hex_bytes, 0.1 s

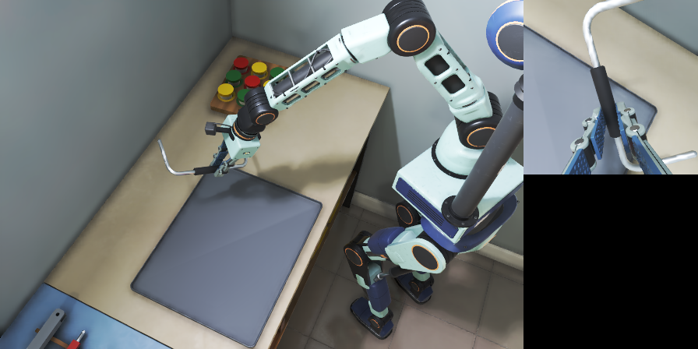R -114 1115 797, -40 91 6, -34 -21 92, 18. Base. Camera 2072, 0 82 57, 100 0 0

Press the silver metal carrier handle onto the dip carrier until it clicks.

7D68747E37E48598D2ED6800800800
